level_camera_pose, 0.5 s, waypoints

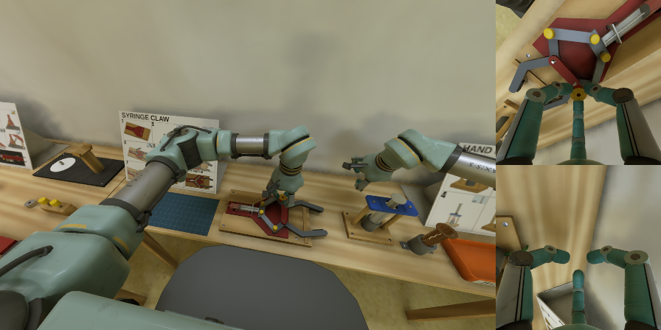R 412 460 400, 16 89 42, 55 -43 71, 29, tips 0 -22 133, 19 11 132, -19 11 133. L 119 480 325, 3 100 5, -95 2 31, 20, tips 0 18 146, 16 -9 145, -15 -8 145. Base. Camera 580, 0 71 71, 100 0 0
R603615350516589542555457571029t500500500i500500500m500500500 L530620331503600505405502531020t500500500i500500500m500500500 B500500500

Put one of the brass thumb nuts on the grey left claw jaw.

Rt500499499m501500500 L534625332500600501404500528004t500491496i491507495m508506496
